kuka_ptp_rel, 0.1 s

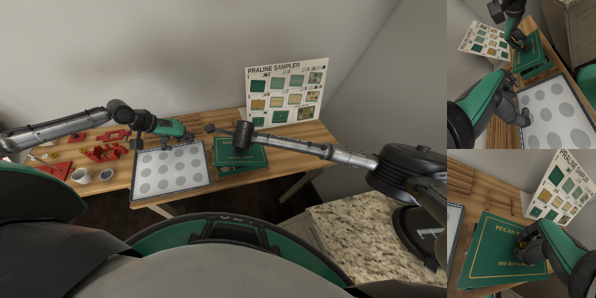R joints 59 26 -88 106 24 -86 92, 424 -4 110, -3 2 -100, 99 -15 -4, 13, tips 18 33 124, 21 61 126, 3 62 127, -10 40 66, -21 39 60. L joints 23 76 -43 121 84 -46 -26, 368 216 152, 0 1 -100, -51 86 1, 35, tips 15 -12 111, 15 -81 112, 6 -44 74, -10 -40 66, -21 -39 60. Torso joints 423. Base. Head 8 56. Camera 73 10 610, 55 8 -83, 14 -99 0

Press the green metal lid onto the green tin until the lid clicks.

R: PTP_REL {A1 0.14, A2 0.24, A3 -0.52, A4 0.25, A5 -0.63, A6 0.76, A7 -0.92}
R: GRIP(0.1)
L: GRIP(35.5)
